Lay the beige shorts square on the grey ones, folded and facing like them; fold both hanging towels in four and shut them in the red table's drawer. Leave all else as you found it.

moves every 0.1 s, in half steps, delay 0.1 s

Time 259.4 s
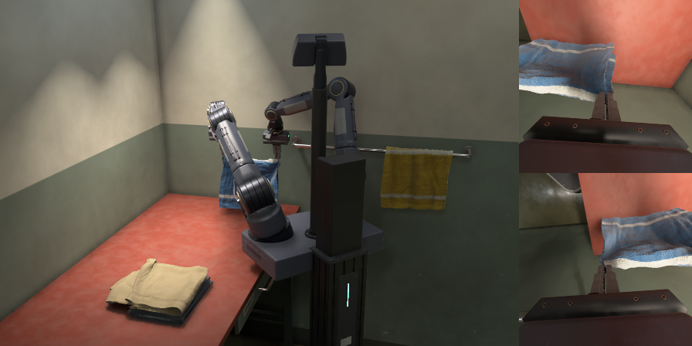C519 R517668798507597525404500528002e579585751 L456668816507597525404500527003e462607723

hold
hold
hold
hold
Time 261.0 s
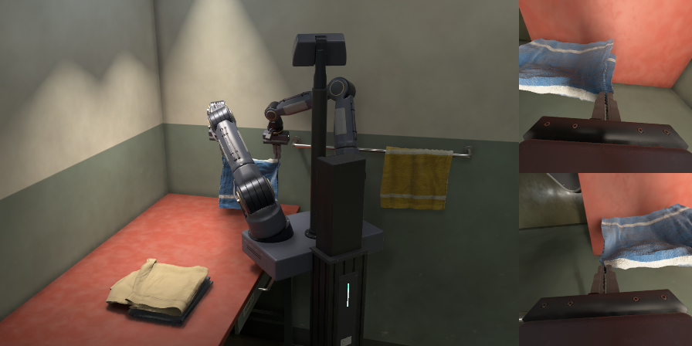C519 R517668798507597525404500528002e579585751 L456668816507597525404500527003e462607723

hold
hold
hold
hold
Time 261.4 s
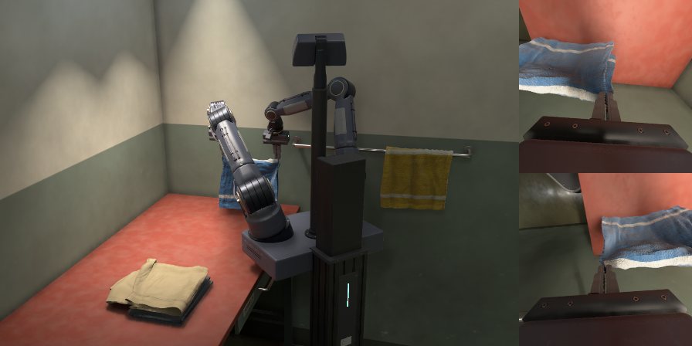C519 R517668798507597525404500528002e579585751 L456668816507597525404500527003e462607723

hold
hold
hold
hold
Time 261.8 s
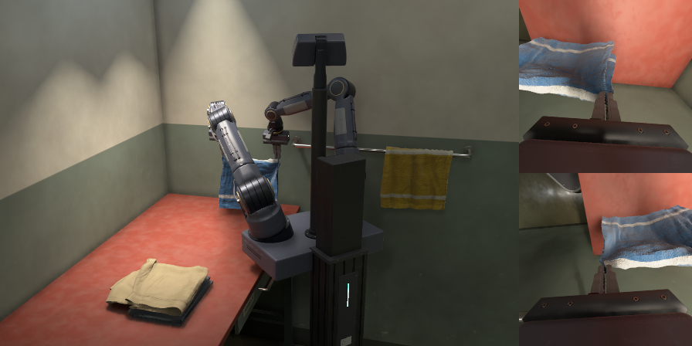C519 R517668798507597525404500528002e579585751 L456668816507597525404500527003e462607723

hold
hold
hold
R501512497 L501512497
R500526496 L500526496
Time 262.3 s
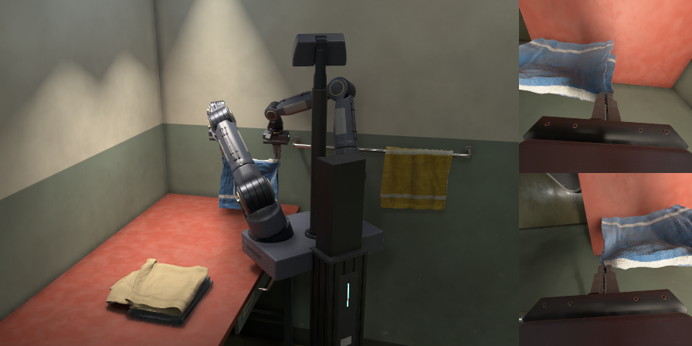C519 R517668798507597525404500528002e579585751 L456669816507597525404500527003e462607723

R500540493 L498540492
R500548488 L496546489
R497548479 L495548480
R494542471 L493542472
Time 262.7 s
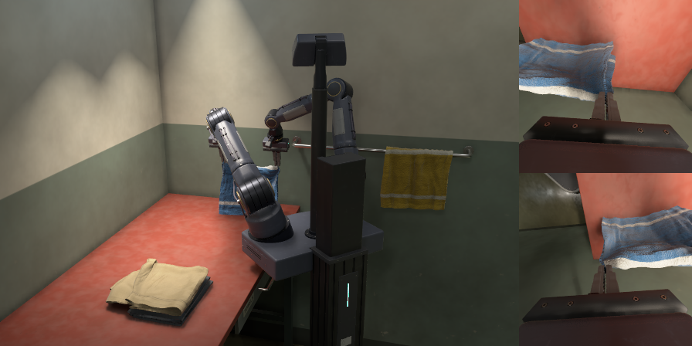C519 R516678796507597525404500528002e576586753 L455678814507597525404500527003e460608722

R493532469 L491530470
R495520473 L494518474
R497510483 L498510480500502500500
hold
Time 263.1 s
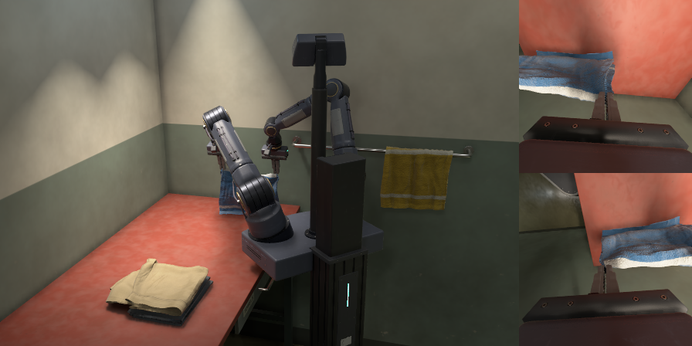C519 R515683791507596525404500528002e574586753 L453684809507597525404500527003e458606719

hold
R501498497
R501498497
B499501500
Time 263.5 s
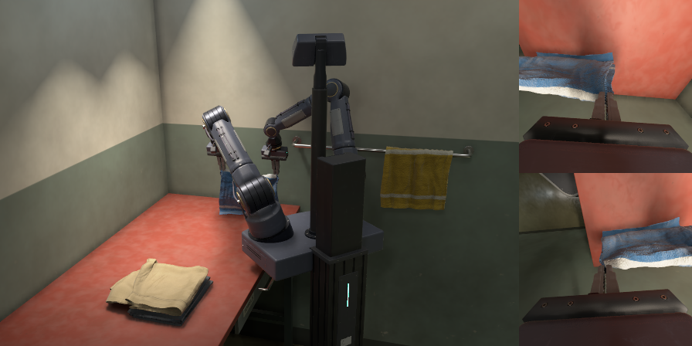C519 R515684791507597525404500528002e574586753 L453684809507597525404500528003e458606719

B492507500
B481518500
B470528500
B464534500
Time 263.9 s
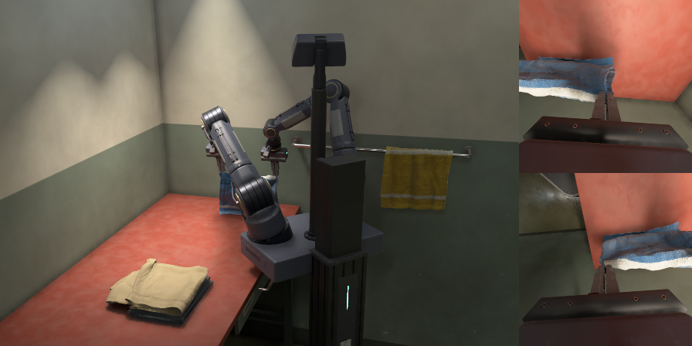C519 R513684782507597525404500528002e572586743 L451684800507597525404500528003e455605709

B461536499
B465533499
B473525500
B486513500
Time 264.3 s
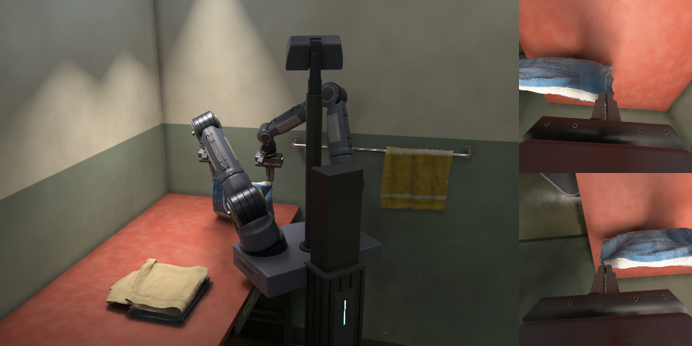C519 R507683762507596526404500528002e566586724 L446683779507596525404500528003e450606690

hold
hold
hold
hold
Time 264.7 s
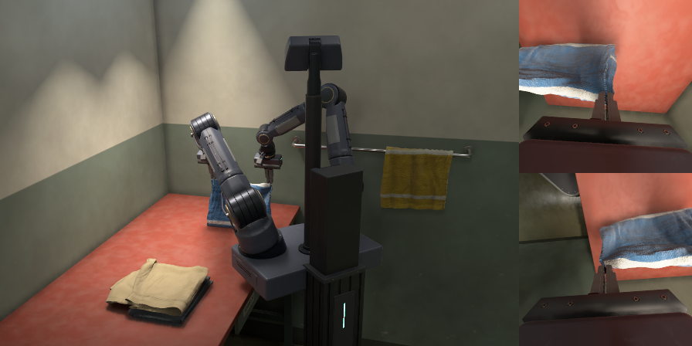C519 R508684762507597525404500528002e566586723 L446684780507597524404500528003e450606689

R500496493500500500500
hold
hold
hold
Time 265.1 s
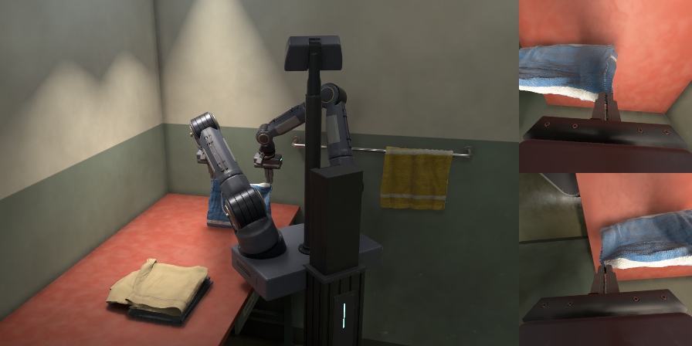C519 R507683761507597525404500528002e566586723 L446684779507597525404500528003e450606689

hold
hold
hold
hold
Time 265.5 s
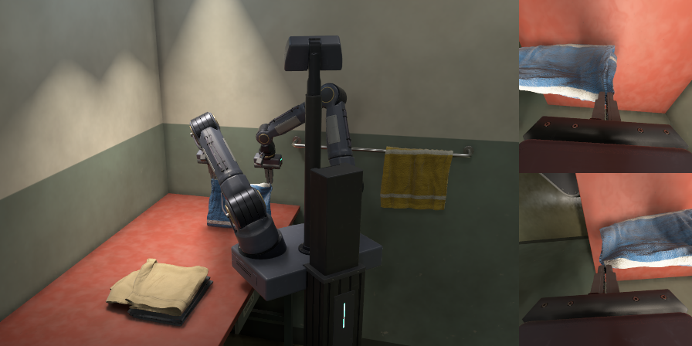C519 R507684761507597525404500528002e566586723 L446684779507597525404500528003e450606689

hold
hold
hold
hold
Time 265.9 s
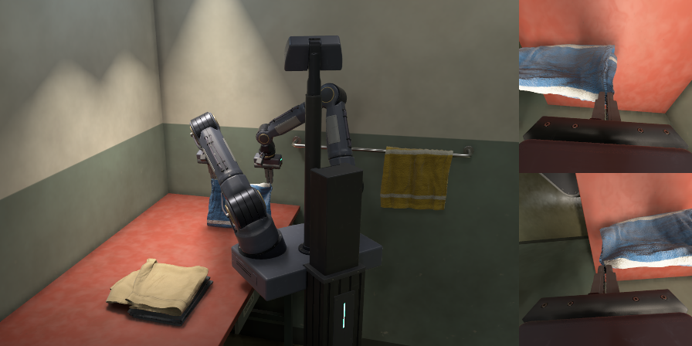C519 R507683761507597525404500528002e566586723 L446684779507597525404500528003e450606689

R498506489 L498506489
R493516481 L495516480
R490526471502500499500 L490526471502500499500
R488534465 L488534465
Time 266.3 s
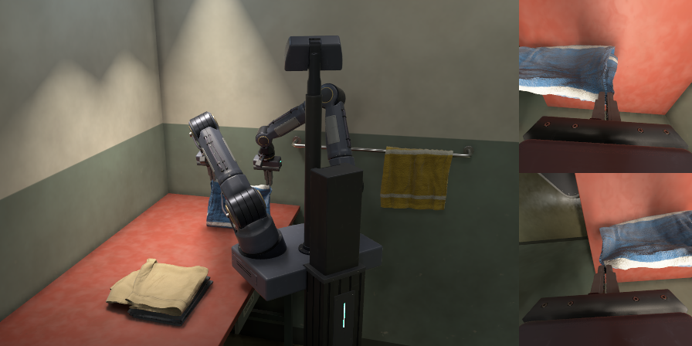C519 R506687758507596525404500528002e564587723 L445687776507596525404500528003e448605687

R488538461503500501500 L486536462503500501500
R488540461503500501500 L488538461503500501500
R488540461504500500500 L488540461504500500500
R489540462 L489540462
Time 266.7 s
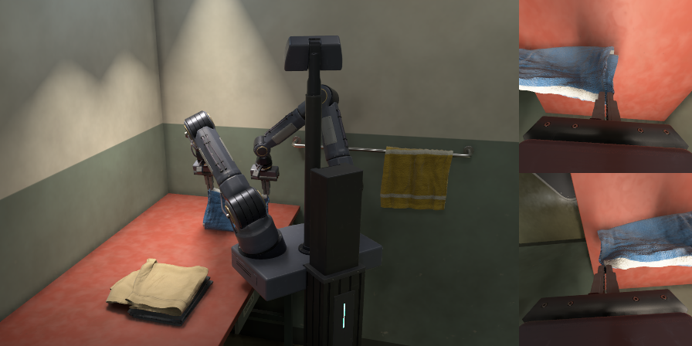C519 R503695750508596527404500527002e557588723 L442695768508596527404500528003e445603682

R491540461502500499500 L491540461502500499500
R492540463502500499500 L492540463502500499500
R492542463504502500500 L492540463504500500500
R493542465 L493540465
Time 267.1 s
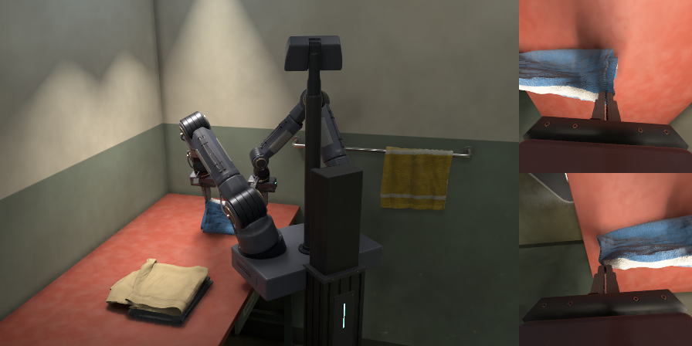C519 R501704743509595529404500528002e548590721 L440704760508595529404500527003e441603679

R492542463503500501500 L492540463502502499500
R492540463502500499500 L490540464502502499500
R492540463503500498500 L490540464504500500500
R493540465e451522488 L492540463
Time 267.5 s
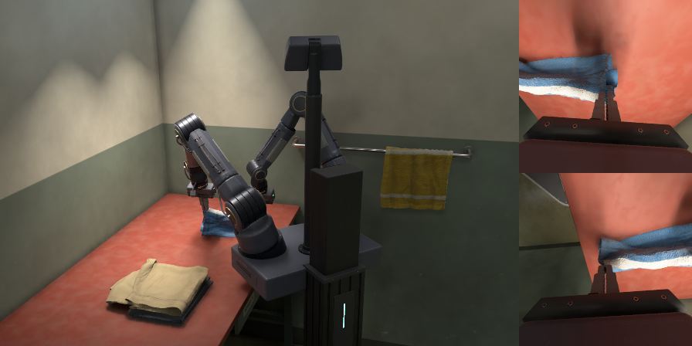C519 R499714735509594531404500528002e537593718 L437713753509595531404500528003e437605677

R492540463503500501500e452522487 L494540462503500498500
R492538463503500501500e452524482 L493540465
R492540463504500500500e449526477 L492540463503500501500
R492540463e450528474 L491538461503500501500
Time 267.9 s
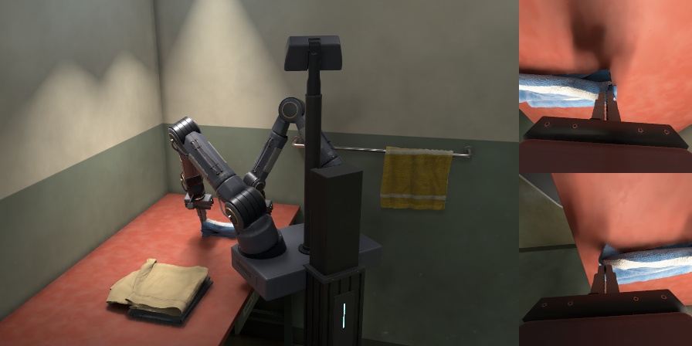C519 R497722728510594534404500527002e527598714 L435722745510594533404500528003e433607675

R492540463502500499500 L492538463504500500500
R491536466503500501500 L491536466
R494532471 L493532469502502499500
R496522477 L496522477
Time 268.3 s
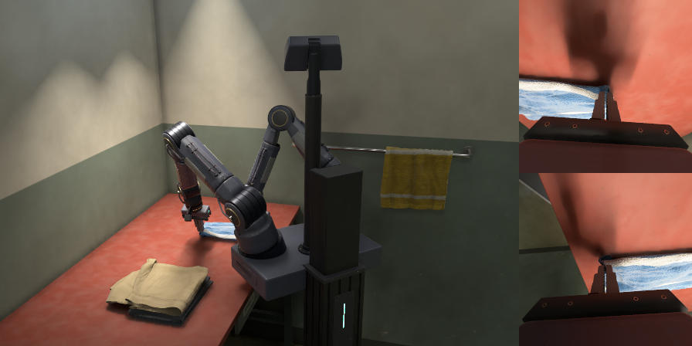C519 R495730720510593536404500527002e517603708 L433730738510593535404500528003e428611672

R500510488502500499500 L500510488
L502502496
hold
R502500499
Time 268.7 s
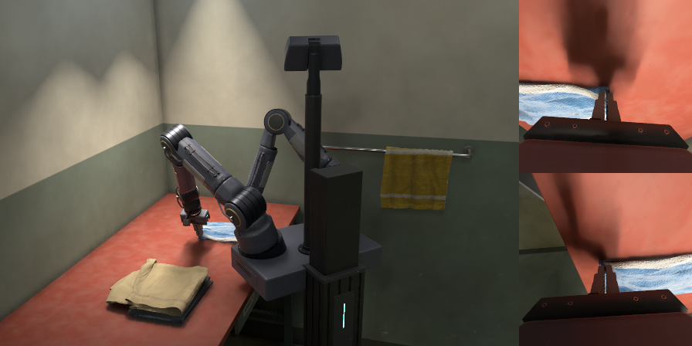C519 R494732719510593536404500527002e515605706 L433732736511593535404500528003e427612672

hold
hold
hold
L503498501
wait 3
R504484507498502501500 L504486507
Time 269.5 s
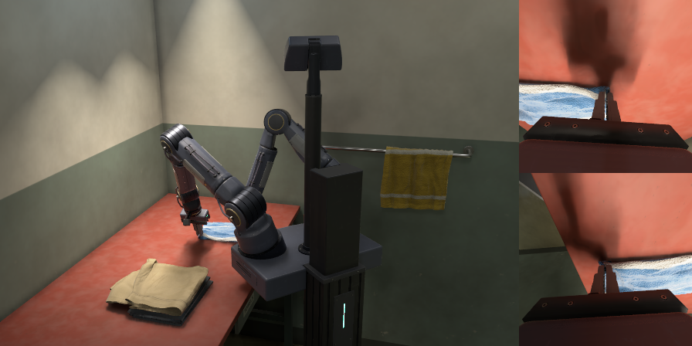C519 R494732719510593536404500527002e515605706 L433732737510593535404500528003e427612672

R506470515 L506470515
R510454524498500501500 L510450524498500501500
R511440531497500502500 L513440530497500502500
R513432534 L513432534497500502500
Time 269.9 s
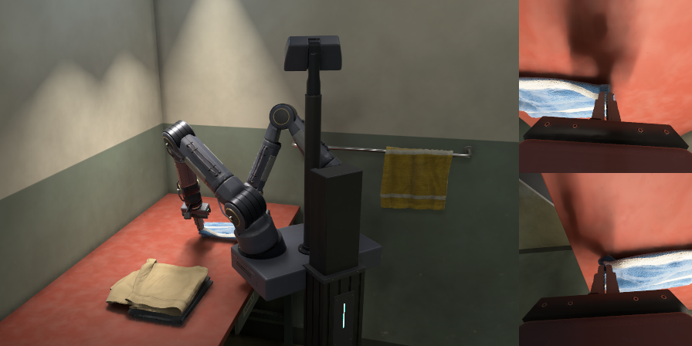C519 R495723724509593535404500527002e525598711 L434723741510593534404500528003e431607672

R513434534496500500500 L513434534497500502500
R512434532 L512432532496500500500
R512432532496502500500e569472526 L512432532496500500500
R511432531e569476522 L511432533
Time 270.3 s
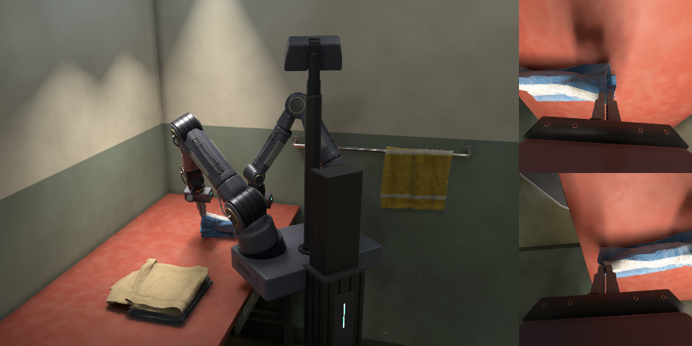C519 R498709731509594532404500527002e540591716 L436709749509594531404500527003e437601671

R511434531498500501500 L511434531497500502500
R511432531498500501500 L511430531
R510432529496500500500 L510432529497500502500
R510432529 L510432529
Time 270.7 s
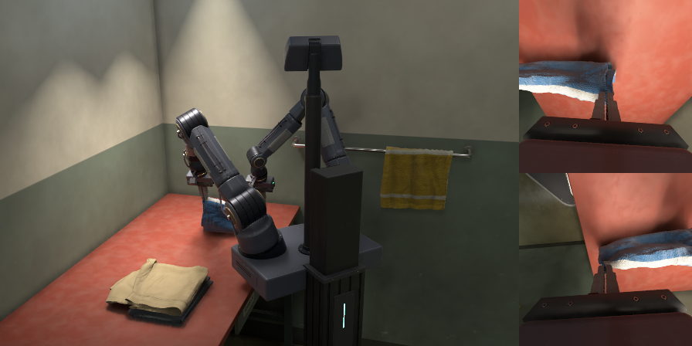C519 R500694738508595529404500527002e553586718 L438694755508595529404500527003e442598671

R510434529498502501500 L510432529496502500500
R510432529497502502500 L510430529
R510432529 L510430529497500502500
R509430527497500499500 L511430526
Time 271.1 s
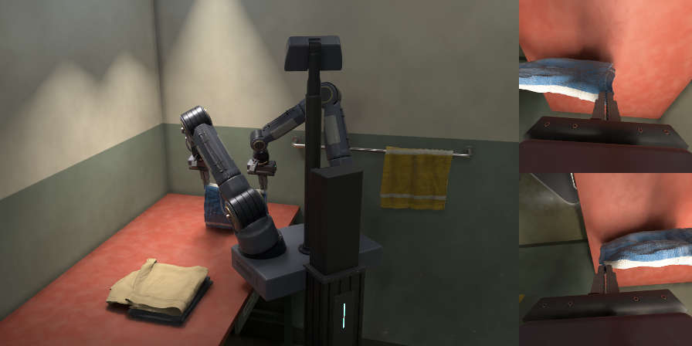C519 R501680744507596527404500528002e564584717 L440680762508596527404500528003e446596673

R508432525497500499500 L511432526498500501500
R508444521497500502500 L508444521497502499500
R506460515498500501500 L506460515
R504480507 L503480505498500501500
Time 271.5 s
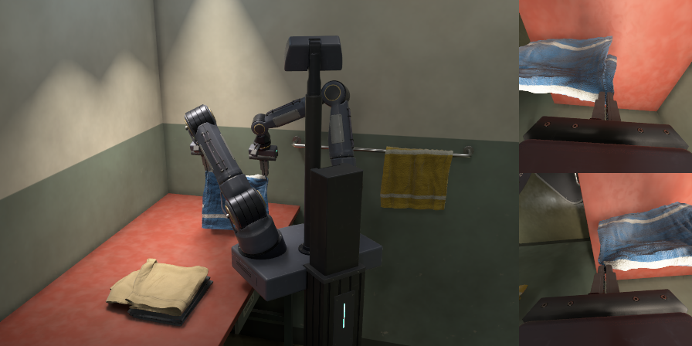C519 R503669749507597525404500527002e569582715 L442668766508597525404500528003e448596675

hold
hold
hold
R501498497
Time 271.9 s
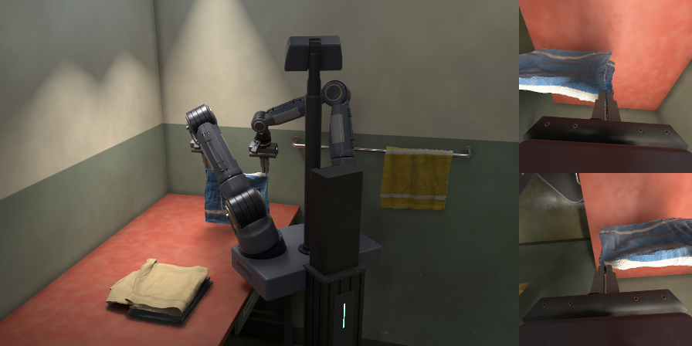C519 R503668749507597525404500527002e569582715 L441668767507597524404500528003e448596676

L502498499
B500499502
B499495508
B497488519
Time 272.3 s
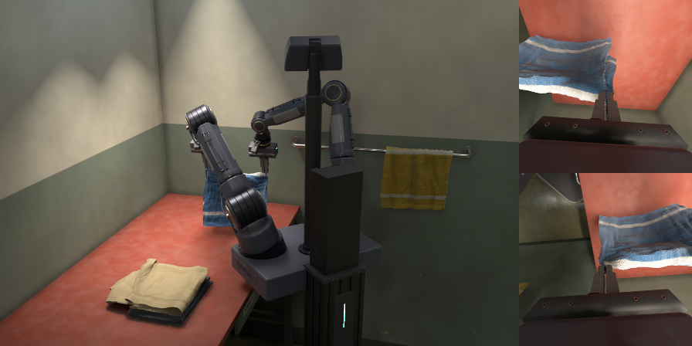C519 R502668749507597525404500527002e569582716 L441668766507597525404500527003e449596675

B495481531
B493475542
B492469552
B491463561
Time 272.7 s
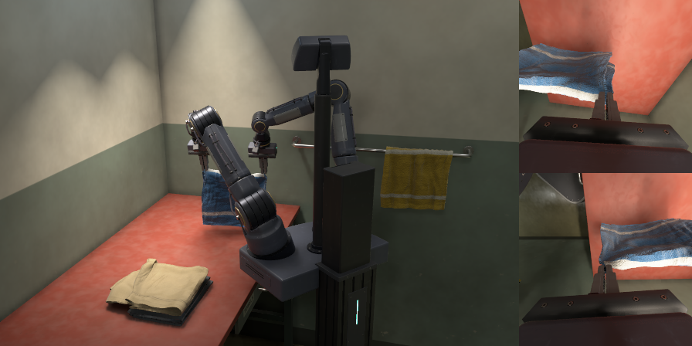C519 R501668746504597526401500515002e571582722 L438668756504597525401500515003e456596667

B490459566
B490455572
B490453576
B490452579
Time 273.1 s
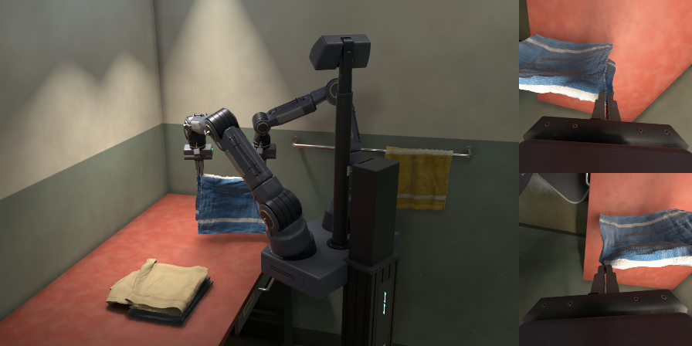C519 R499668743499597526400500495002e573582733 L436668739499597526400500495003e472596656

B489451581
B489452579
B490453577
B490456572
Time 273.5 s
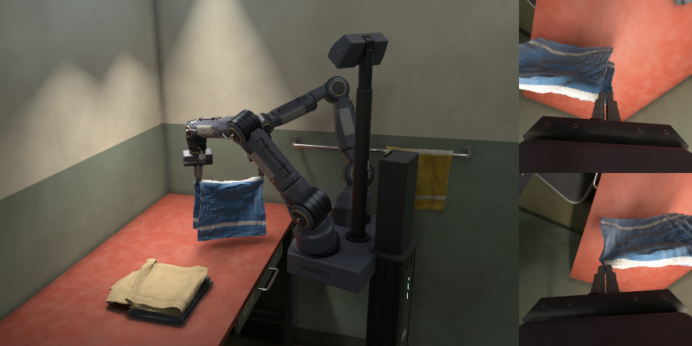C519 R498668738493597525404500471002e572582745 L437668719493597525404500472003e491596647

B491460565
B492466556
B493471549
B494478537
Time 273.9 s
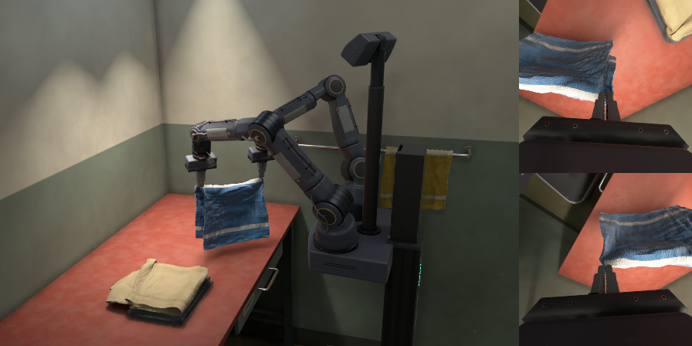C519 R497668734488597523411500455002e569582754 L440668706489597523411500455003e507596643

B496484526
B498491514
hold
hold
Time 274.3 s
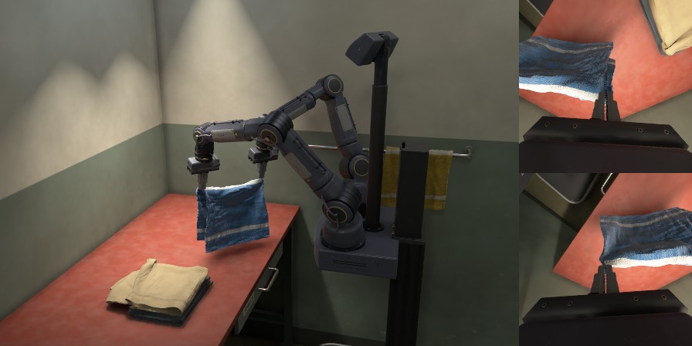C519 R497668733487597523413500451002e568582757 L442668702487597522413500451003e512596643

hold
hold
hold
hold
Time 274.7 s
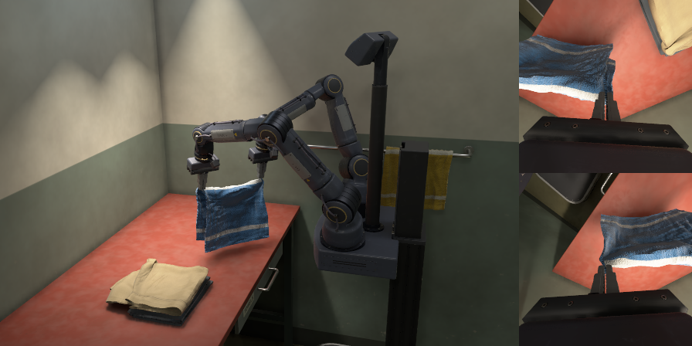C519 R497668733487597523413500451002e568582757 L442668702488597522413500451003e512596643

hold
hold
hold
R512498504499496498500 L517498497500496500500
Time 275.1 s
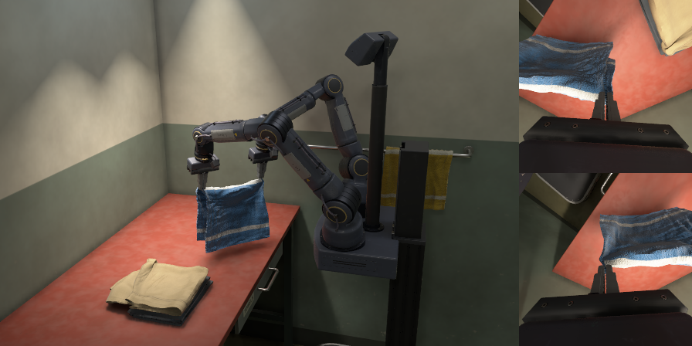C519 R497668733487597523413500451002e568582757 L442668702488597522413500451003e512596643

R522498510499490498500 L531498493499490498500
R534498517496486498500 L549496489496484498500
R541498522495482496500 L562498484495482496500
R544498523495480496500 L569498482495480496500
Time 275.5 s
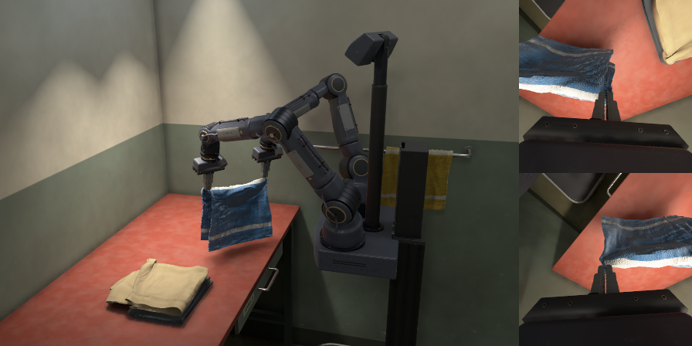C519 R503668736487597519418501443002e574581760 L451668700487597519418500443003e518591641

R543498521495480496500 L566498482495480496500
R541500518495480496500 L566498482495480496500
R537500515495480496500 L566500482495480496500
R535500512495480496500 L568500481494480494500
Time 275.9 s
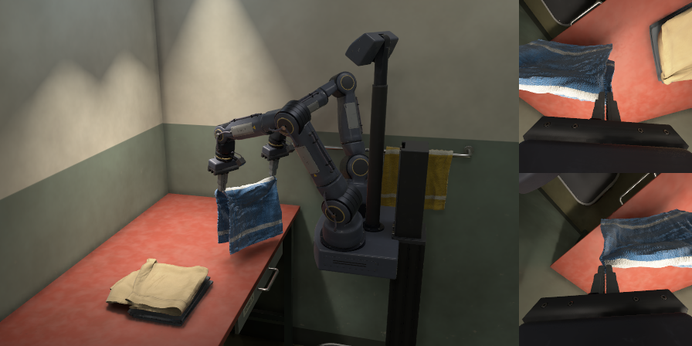C519 R511668740487598514427500431002e584581764 L464668696487598514427500431003e527586637

R533498508495480496500 L568498481494480494500
R529498506495480496500 L564498478495480496500
R528498504497480495500 L564498478495478496500
R529500501497478495500 L567500479497478495500
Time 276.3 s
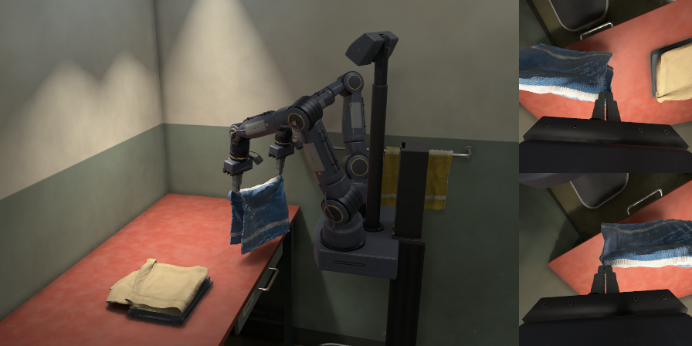C519 R517668742489599509438500421002e591581766 L478668691489599509438500421003e536582633

R528502500497478495500 L565502480497478495500
R525504499497478495500 L564504478497478495500
R522506498499478494500 L564504478497478495500
R521506499498478497500 L563506476497478495500
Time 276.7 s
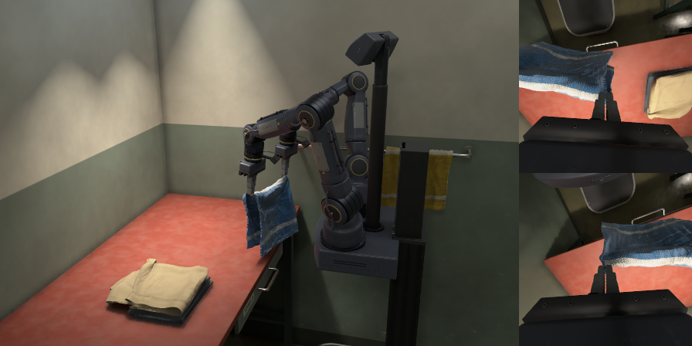C519 R523669742492600505452501412002e595581766 L492669687491599505452500412003e543580628

R521506499498478497500 L565508475497478495500
R521508499498478497500 L566508474500478496500
R518510499497478495500 L565508475500478496500
R512508497498482497500 L552506478498482497500
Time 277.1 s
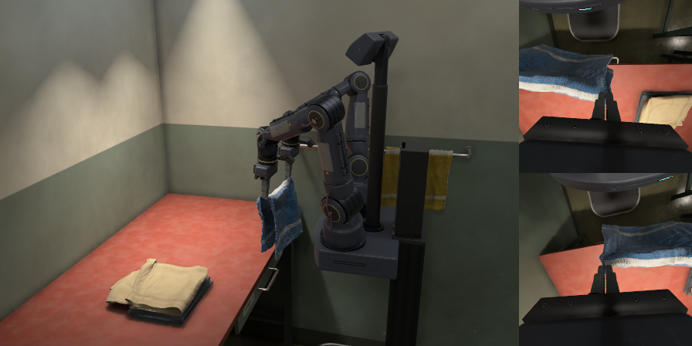C519 R526671742494600502466500406002e597581767 L505671682493600503466501406003e550580622

R509504499499486498500 L537506485498486497500
R506502499 L521502492
hold
hold
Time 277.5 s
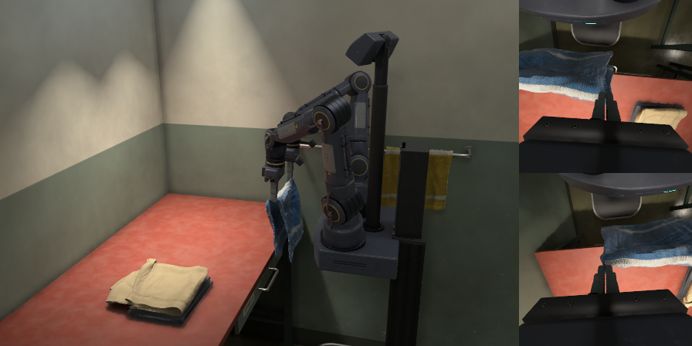C519 R527672742495600501472500404002e597581767 L510671680495600502472500404003e553580620

hold
hold
hold
hold
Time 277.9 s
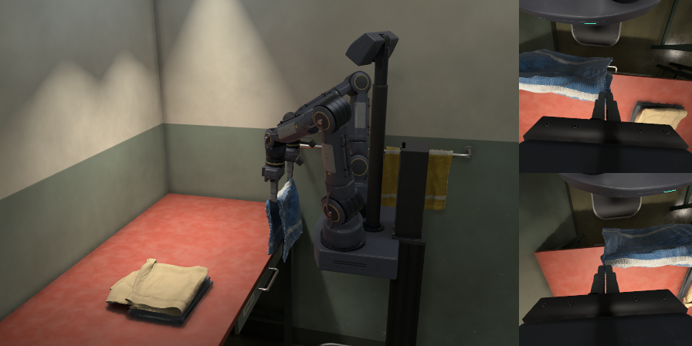C519 R527672742495600501472500404002e597581767 L510671680495600502472500404003e553580620

hold
hold
hold
hold
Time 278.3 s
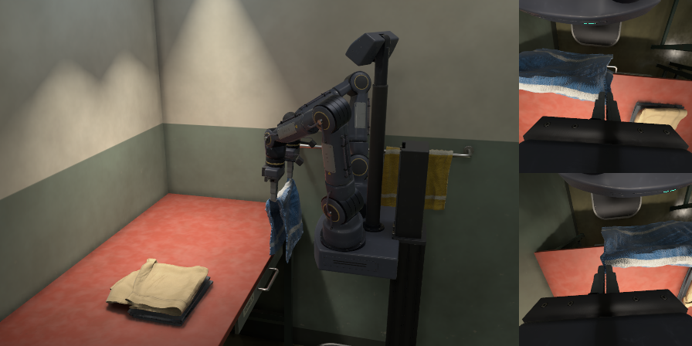C519 R527672742495600501472500404002e597581767 L510671680495600502472500404003e553580620

hold
hold
hold
hold
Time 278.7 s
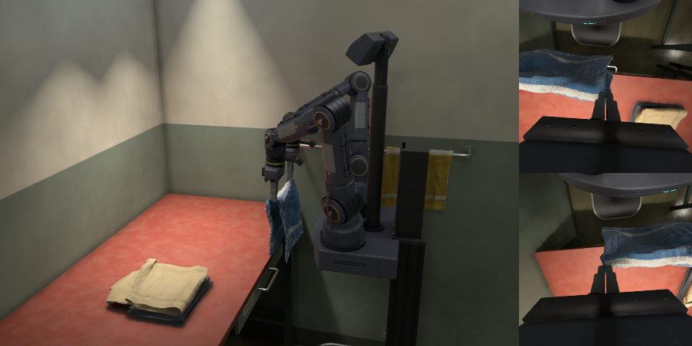C519 R527672742495600501472500404002e597581767 L510671680495600502472500404003e553580620

hold
hold
hold
hold
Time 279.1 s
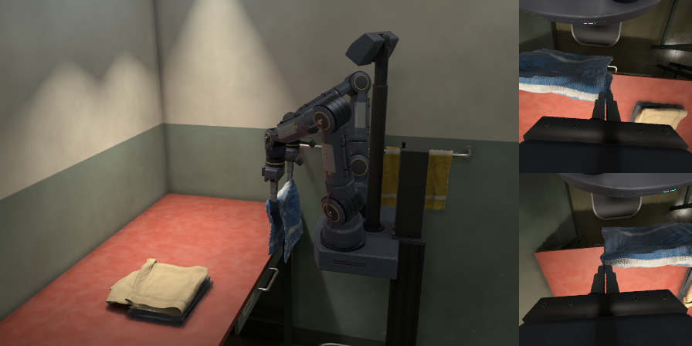C519 R527672742495600501472500404002e597581767 L510671680495600502472500404003e553580620

hold
hold
hold
hold
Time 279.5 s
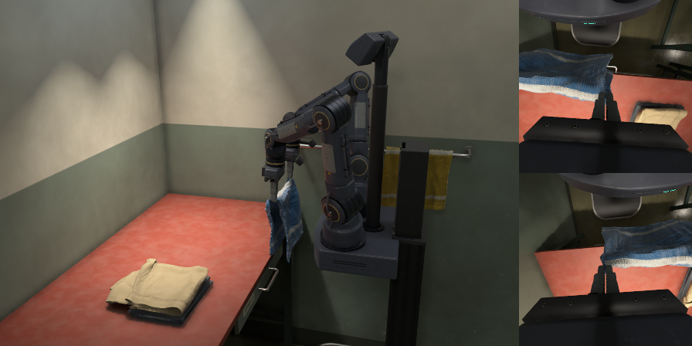C519 R527672742495600501472500404002e597581767 L510671680495600502472500404003e553580620

hold
hold
hold
hold
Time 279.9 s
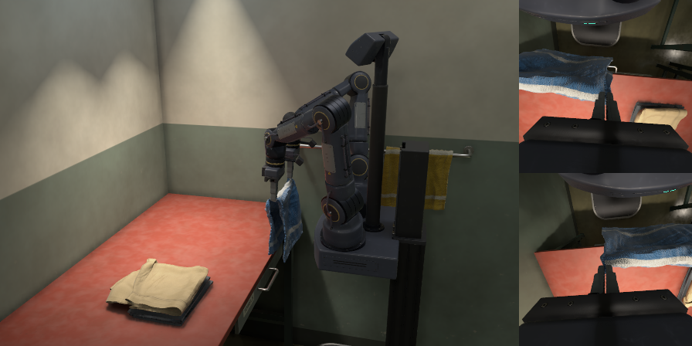C519 R527672742495600501472500404002e597581767 L510671680495600502472500404003e553580620

hold
hold
hold
hold
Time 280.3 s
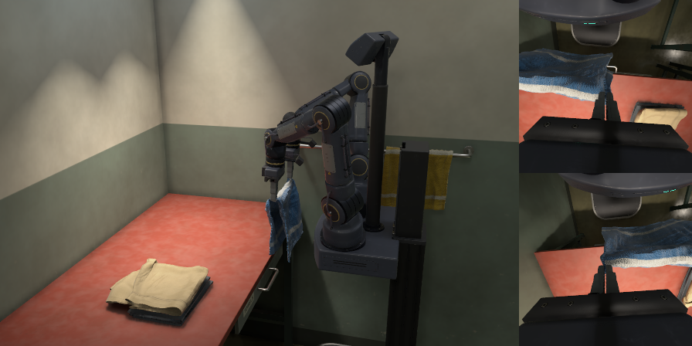C519 R527672742495600501472500404002e597581767 L510671680495600502472500404003e553580620

hold
hold
hold
hold
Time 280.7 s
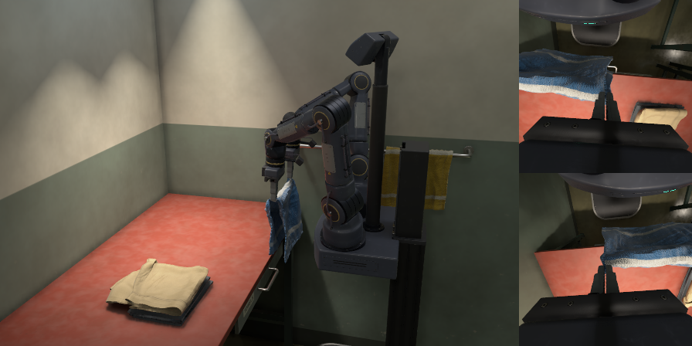C519 R527672742495600501472500404002e597581767 L510671680495600502472500404003e553580620

hold
hold
hold
hold
